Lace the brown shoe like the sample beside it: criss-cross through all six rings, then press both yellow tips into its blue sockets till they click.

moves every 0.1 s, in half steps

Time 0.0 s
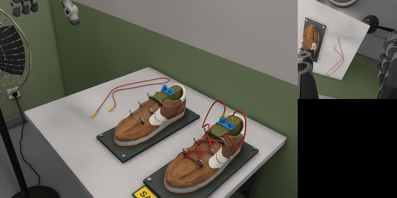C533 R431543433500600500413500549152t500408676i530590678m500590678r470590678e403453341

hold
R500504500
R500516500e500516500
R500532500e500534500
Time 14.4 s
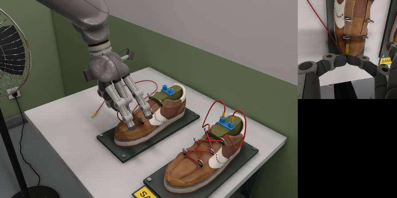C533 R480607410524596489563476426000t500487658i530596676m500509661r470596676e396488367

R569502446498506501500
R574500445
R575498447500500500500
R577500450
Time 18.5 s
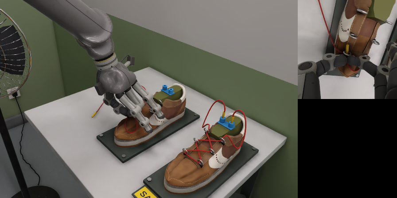C533 R486614415531595503578476442000t500487658i530597676m500509661r470595676e401488367

Rt500496500i500499500m500505500
Rt500493500i500507496m500510500r500508496
Rt500495500i500515491m500508500r500516491
Ri500517490r500521487
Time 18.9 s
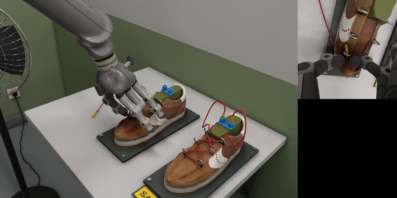C533 R486615415531595503578476443012t500481658i530602673m500516660r470603673e401488367

Ri500516489r500519487
Ri500515489
R501494502i500511491r500508493
R499484506499502498500i500508494
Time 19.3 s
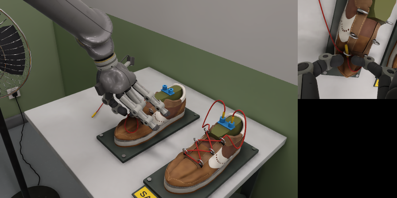C533 R486614415531595503578476443015t500480658i530621660m500518661r470621660e401488367

R504480515496502495500r500503497
R515484526495504494500r500502498
R516490528495504494500
R511496514
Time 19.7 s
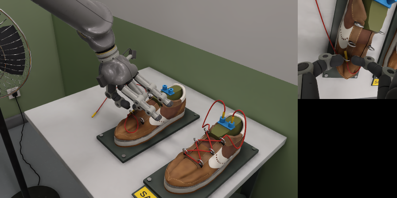C533 R488611420535594499576471441016t500480658i530625657m500518661r470624657e399490370

hold
hold
hold
R498502501486500495500t500501499m500497498
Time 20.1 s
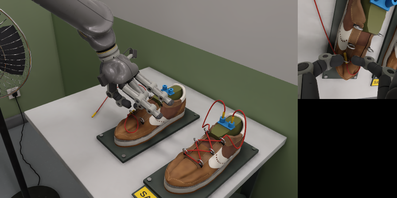C533 R488611420535594499576471441016t500480658i530625657m500518661r470624657e399491371

R498504504473500490500t500504498i500498502m500494497r500496503
R497508510468502487500t500502499i500499500m500497499r500500501
R499508508468502487500t500504499i500497502m500495498r500496504
R499506506468502487500t500500501i500501499m500502502r500503498
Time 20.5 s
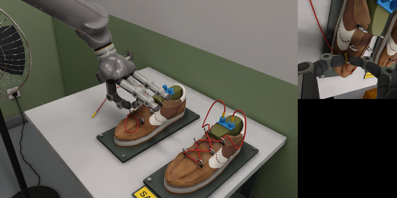C533 R488612421543588479572453449009t500482657i530621660m500514659r470623658e392500383

R499506506468500487500i500505496
R499508506469500485500i500508493
R500508503470502487500i500504496
R503510500478502491500m500501500
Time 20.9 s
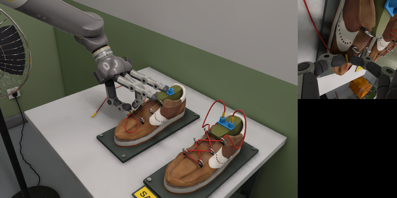C533 R488613421550576459566435462011t500482658i530625657m500516660r470625657e386513395

R506510498489500496500
R505506496
hold
hold
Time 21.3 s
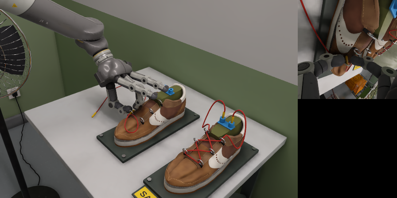C533 R489614421552573455565432465012t500482658i530625657m500517660r470625657e386516397

Rt500504500m500496500
R500500497t500505500m500495500
Rm500495500
Rt500504500m500495500
Rt500504500m500495500
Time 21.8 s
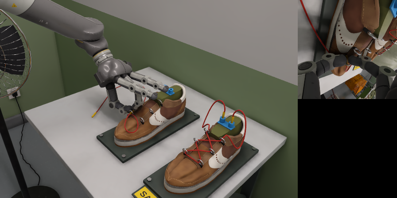C533 R489614421552573456565432465002t500486658i530625657m500512660r470625657e386516397

Rm500495500
Rt500504500
Rt500504497i500497503m500492495r500498501
Rt500509493i500493506m500483488r500495504
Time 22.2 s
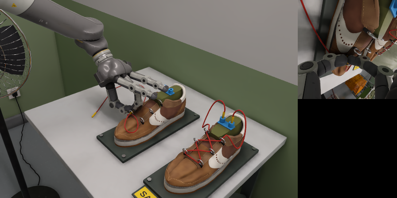C533 R489614421552573456565432465000t500488659i530624657m500510661r470624658e385516397

Rt500513489i500493506m500476482r500492507
Ri500492506m500477483r500492506
Rt500515490i500492506m500476483r500492506
Ri500492506r500492506
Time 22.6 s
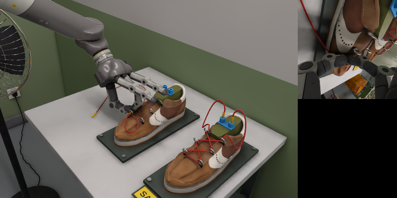C533 R489614421552573456565432465000t500488658i530615664m500509660r470615665e386516397

Ri500492505r500492505
Ri500492505r500492505
Ri500492505r500492505
Ri500492505r500492505
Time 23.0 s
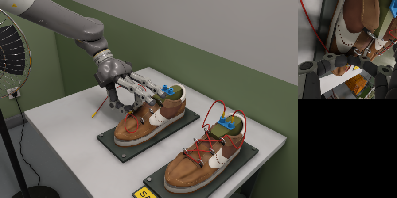C533 R489614421552573456565432465000t500488658i530606671m500509660r470606671e386516397

R501498502506500501500i500492505r500492504
R501496504514500502500
R502494503525500504500
R503492500532502503500r500496501
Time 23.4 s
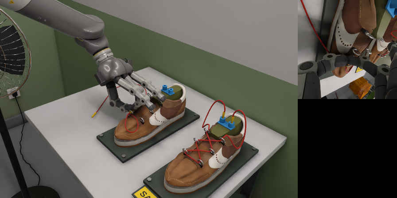C533 R489614421551578463566437458000t500488658i530599675m500509660r470598675e386511393

R503490498535502504500
R503492498536500505500
R503492498536500505500
R503492498535500504500
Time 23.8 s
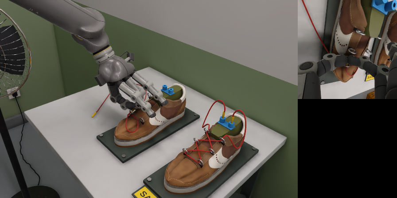C533 R490612421548587486567453442000t500488658i530598675m500509660r470594676e390499382

R503492498535500504500
R503492498536500505500
R504490499536502501500
R504488499533504498500
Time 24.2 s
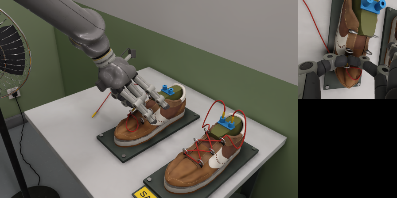C533 R491611422546588509567472432000t500488658i530598675m500509660r470594676e394490370

R503486500532506496500
R508484501530508497500
R518478504521510505500
R526474508510514513500
